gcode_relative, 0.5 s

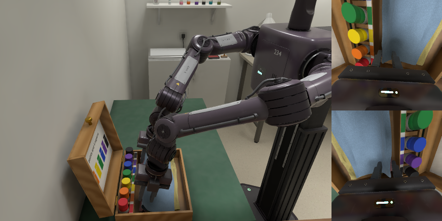R 621 36 49, 26 -4 -97, 95 -16 26, 28. L 650 213 49, 26 -4 -97, -95 16 -26, 28. Base. Camera 702 734 681, -19 -85 -50, -98 22 1

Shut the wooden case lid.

T1 G91 G1 X2.0 Y-0.8 Z18.7
T2 G91 G1 X1.7 Y-0.4 Z18.4
